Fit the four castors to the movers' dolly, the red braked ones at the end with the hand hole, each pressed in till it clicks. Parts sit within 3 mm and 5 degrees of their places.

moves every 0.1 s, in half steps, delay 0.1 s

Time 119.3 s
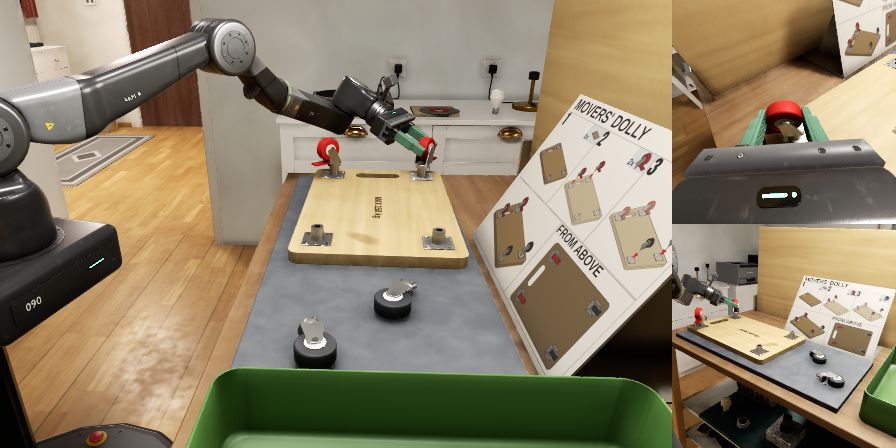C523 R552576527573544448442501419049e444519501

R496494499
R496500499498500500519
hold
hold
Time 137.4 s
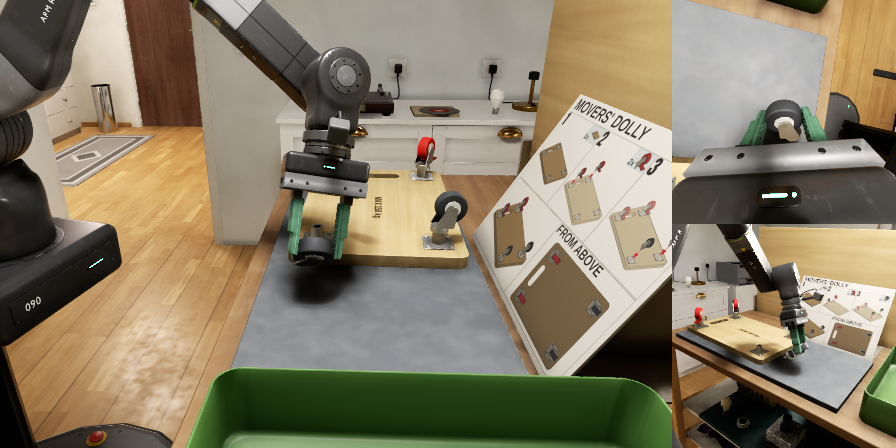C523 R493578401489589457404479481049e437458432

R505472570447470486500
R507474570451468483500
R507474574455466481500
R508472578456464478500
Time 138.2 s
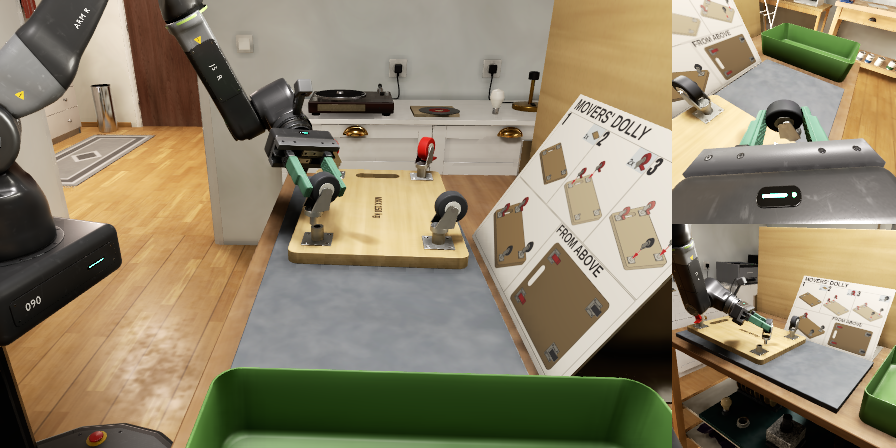C523 R496567434542540418415484449049e434463463

R500506538491490493500
R498512516
R498510502
hold
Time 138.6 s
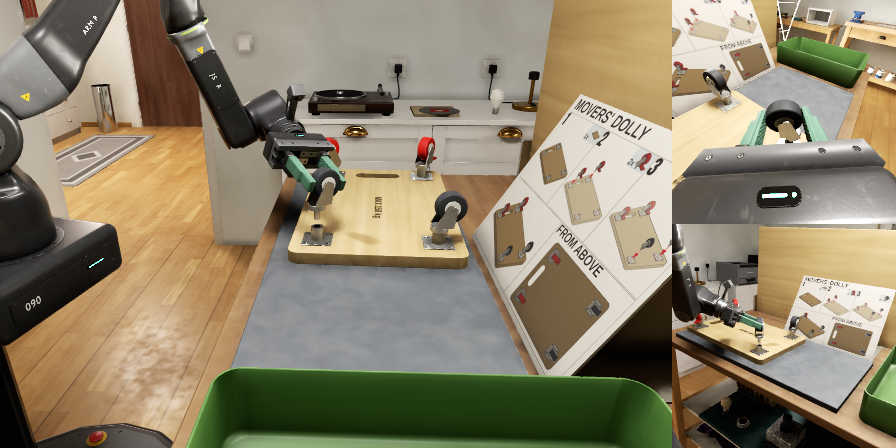C523 R496569442549533419418484444049e434467470

hold
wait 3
R497498496
hold
hold
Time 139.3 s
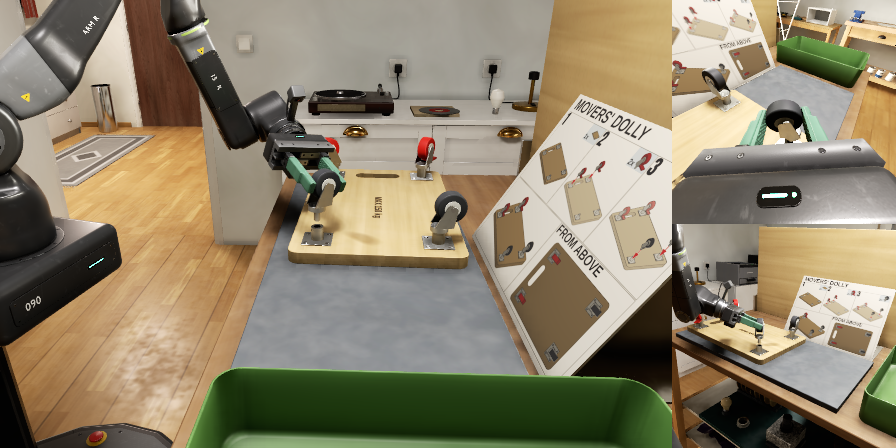C523 R496569441548533419418484445049e434468470

hold
R497504496
R497510496
R498512498
R498514498
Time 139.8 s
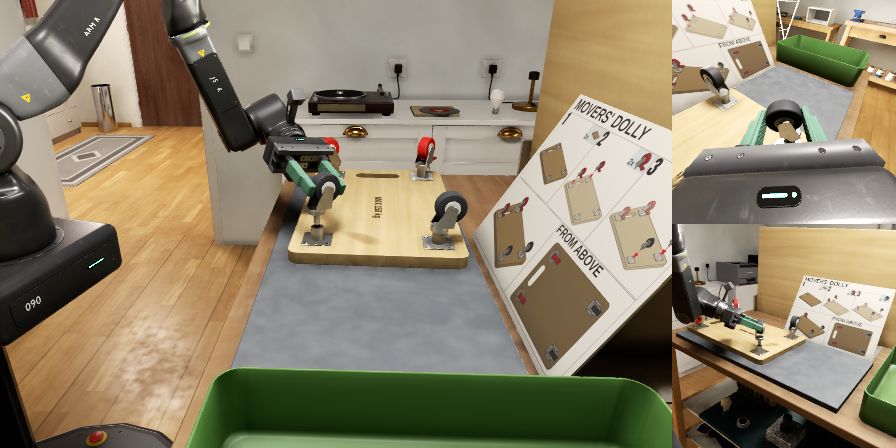C523 R496570441548533419418484445049e435468470

R498520498
R498524498
R498524498
R498520498
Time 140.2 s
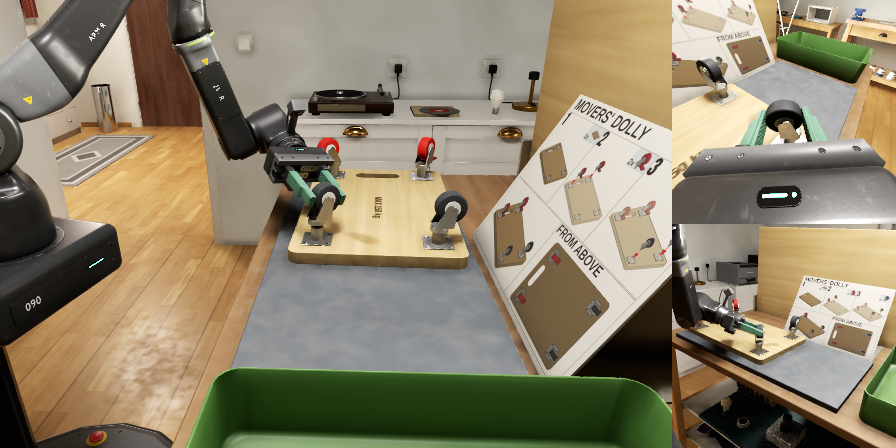C523 R496575441549533419418484444049e438472472

R498514498
R498516498
R498518498
R498514498
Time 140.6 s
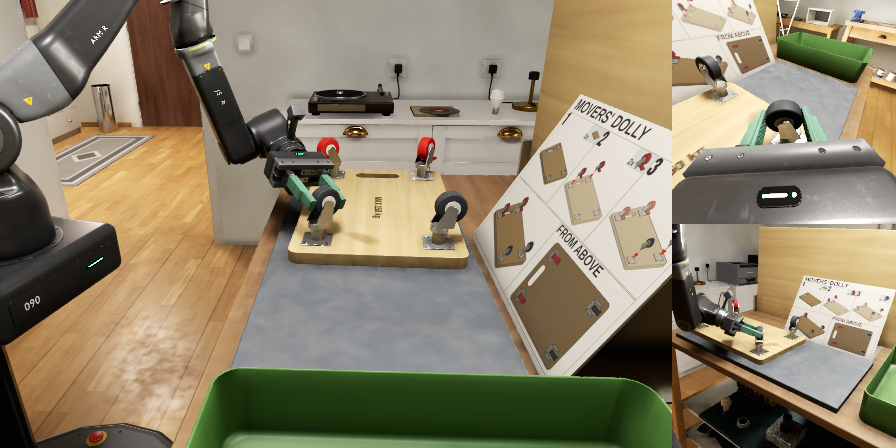C523 R496576441549532419418484445049e439474473

R498504498
R497496496
R498494498
hold
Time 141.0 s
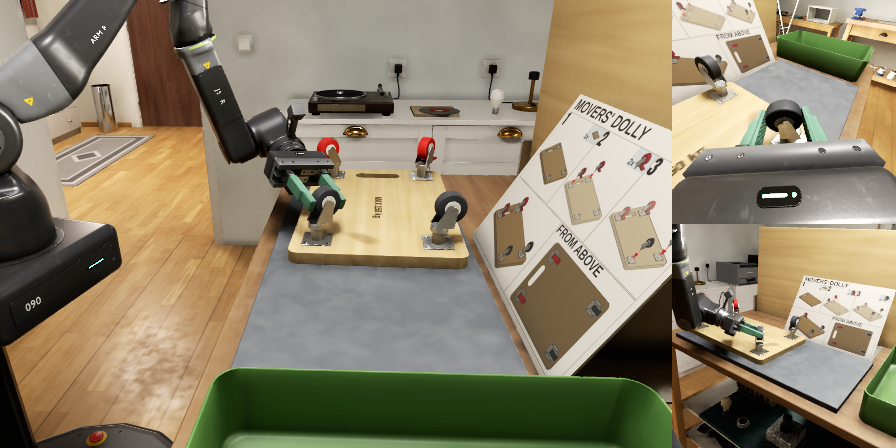C523 R496576441549533419418485445049e439473472

hold
R498498498
R498502498500500500520
hold
hold
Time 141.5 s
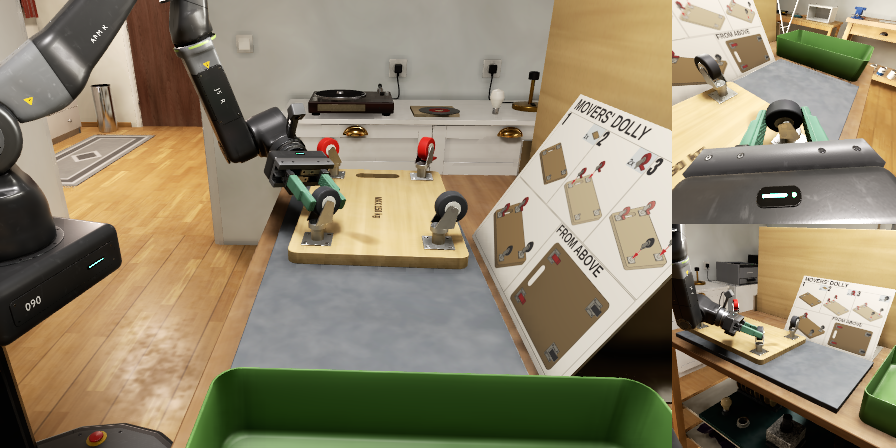C523 R496576441549533419418485445049e439473472

hold
hold
hold
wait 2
R495490507
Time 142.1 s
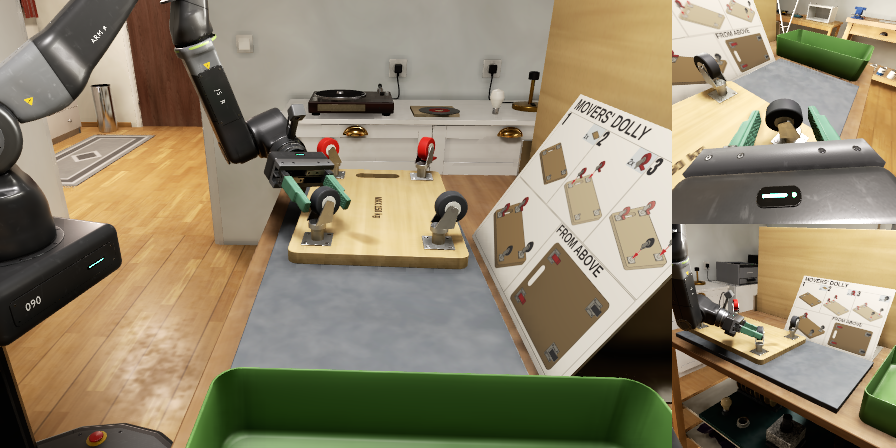C523 R496577441549533419418484445069e439473472

R490476516
R484456529
R480440542
R478428552
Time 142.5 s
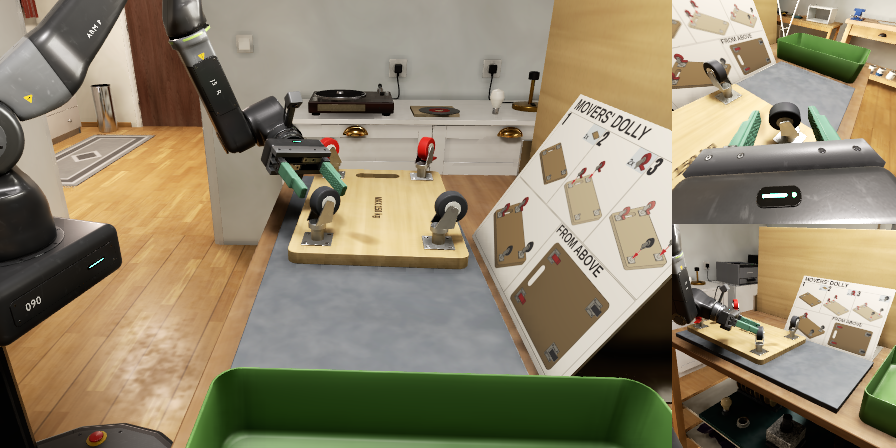C523 R494570446549533419418484444069e435470473

R476424554
R480440542
R486460524
R494480511
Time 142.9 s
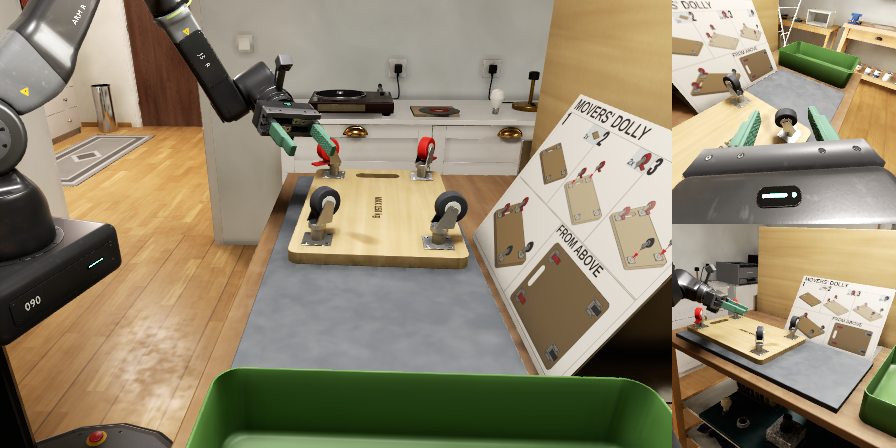C523 R490557456549533419418484444069e423461475

hold
hold
hold
hold
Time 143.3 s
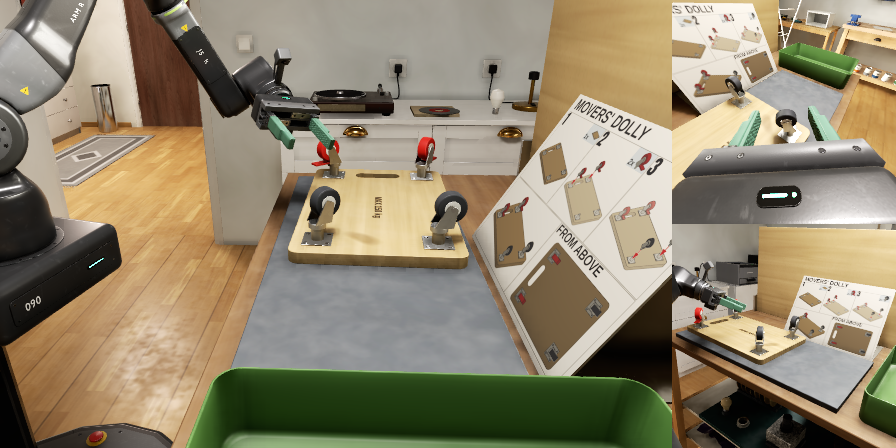C523 R490555457549533419418484445069e421460475

hold
hold
hold
hold
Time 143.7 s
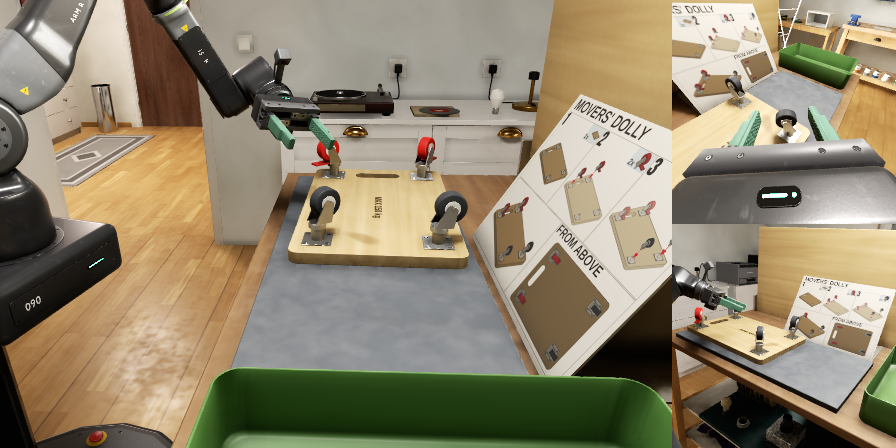C523 R490555457549533419418484445069e421460475

hold
hold
hold
hold
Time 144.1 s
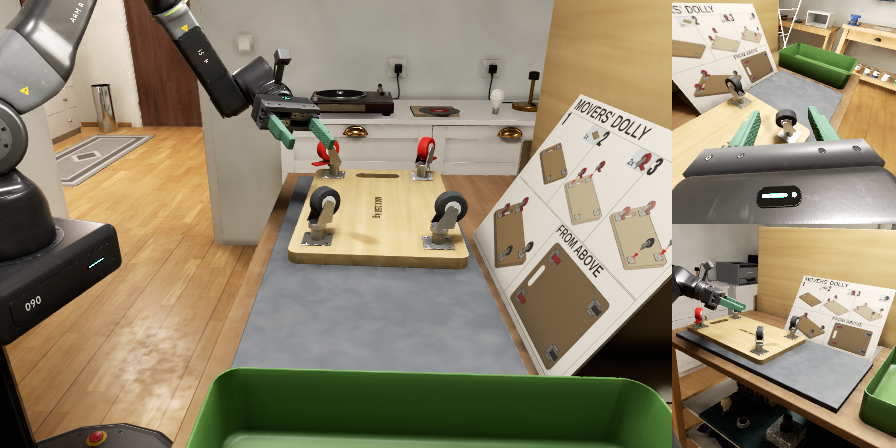C523 R490555457549533419418484445069e421460475

done
